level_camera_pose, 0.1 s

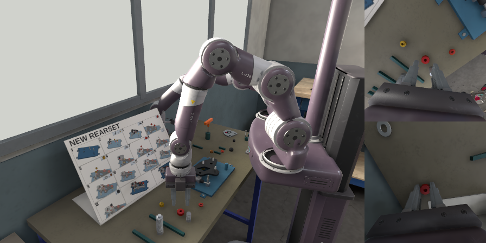R -116 607 1058, 0 100 0, 77 0 -63, 25. L -4 562 632, 0 100 1, 100 0 1, 35. Base. Camera 623, 0 39 92, 100 0 0
R471652514500600500577500437025 L499640408500600501600500501035 B500500500

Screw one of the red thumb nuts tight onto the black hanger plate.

R471651514500600500577500437000
